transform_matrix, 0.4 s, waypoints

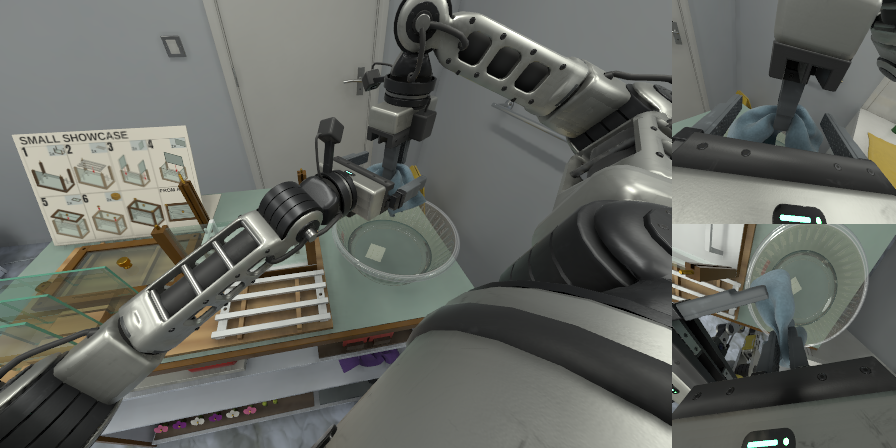R 320 -367 284, 0 0 -100, 8 -100 0, 13. L 319 -354 297, 8 -99 -12, -100 -8 0, 110. Base. Head -40 44. Camera 103 -53 507, 56 -46 -69, -64 -77 0
right matrix: 0.997 0.082 -0.001 0.320 0.082 -0.997 -0.003 -0.367 -0.002 0.003 -1.000 0.284; gripper: 0.013
left matrix: 0.008 -0.996 0.085 0.319 -0.117 -0.085 -0.989 -0.354 0.993 -0.002 -0.117 0.297; gripper: 0.110
base: 0.000 0.000 0.000
head: -0.696 0.761

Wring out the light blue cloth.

right matrix: 0.996 0.088 -0.001 0.320 0.088 -0.996 -0.001 -0.367 -0.002 0.001 -1.000 0.284; gripper: 0.007
left matrix: 0.008 -0.996 0.085 0.321 -0.117 -0.085 -0.989 -0.382 0.993 -0.002 -0.117 0.270; gripper: 0.065
